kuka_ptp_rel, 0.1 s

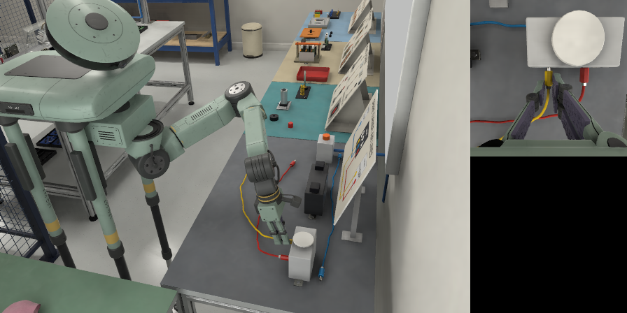R joints -47 109 87 120 86 79 -73, 685 -107 65, 24 0 -97, -1 -100 0, 13. Torso joints 619. Base. Camera 858 -944 918, -28 79 -55, 95 29 -7

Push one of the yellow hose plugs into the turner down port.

PTP_REL {A1 -0.22, A2 -0.23, A3 0.05, A4 -0.01, A5 0.46, A6 -0.49, A7 0.12}
GRIP(0.0)
